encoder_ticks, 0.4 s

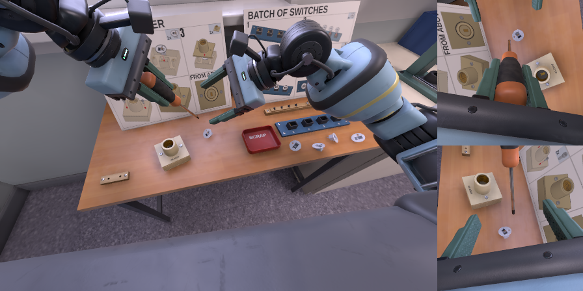R joints 101 37 -55 114 -93 64 -40, 516 -26 172, 18 76 -62, 91 12 41, 87. L joints 122 37 -63 115 -92 86 -36, 506 74 215, 26 -41 -87, -87 30 -40, 29. Torso joints 268. Camera 225 -9 424, 54 -7 -84, -13 -99 0
3199,2471,1426,3347,985,2780,1595,87,3440,2466,1326,3354,1003,3027,1644,29,268

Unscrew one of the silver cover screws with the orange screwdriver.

3165,2426,1414,3261,1071,2798,1517,93,3486,2448,1309,3320,1066,3128,1249,0,269
